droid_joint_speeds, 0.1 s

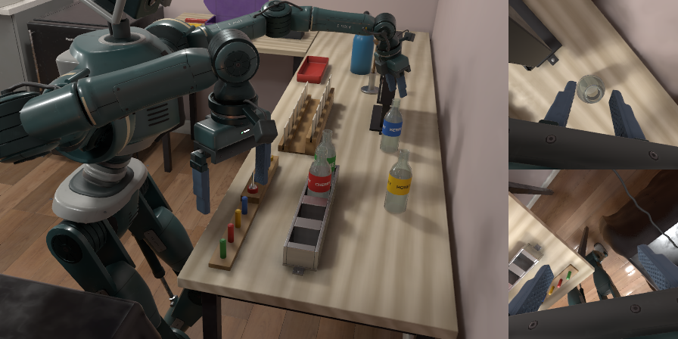R joints 148 64 -126 95 -66 106 -123, 402 -388 345, 0 0 -100, -50 -86 0, 110. L joints 107 44 -119 43 -82 69 -145, 639 515 200, 30 22 -93, 59 -81 0, 44. Torso joints 387. Base. Camera 604 -1051 773, -22 84 -49, 97 26 2

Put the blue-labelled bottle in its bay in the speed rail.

[-0.01, -0.01, 0.00, -0.01, 0.00, 0.00, 0.00, 0.00, -0.12, -0.02, 0.01, -0.01, -0.01, -0.11, 0.04, 0.60, 0.000, 0.000, 0.000, 0.00]
